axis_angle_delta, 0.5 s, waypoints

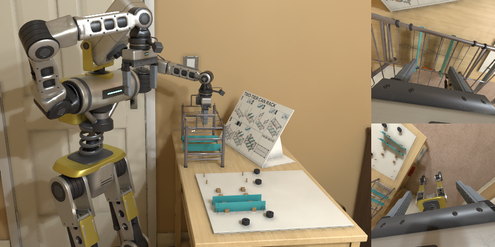R 326 -102 476, 0 0 -100, 0 -100 0, 110. L 152 571 173, -1 -1 -100, 61 -79 0, 79. Base. Camera 1093 -996 742, -53 79 -31, 83 56 1

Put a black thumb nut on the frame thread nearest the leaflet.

right position: 0.0 0.0 0.0
left position: 5.5 -1.5 5.5; rotation: 0.01 -0.01 1.00 15.1
base: 0.0 0.0 0.0
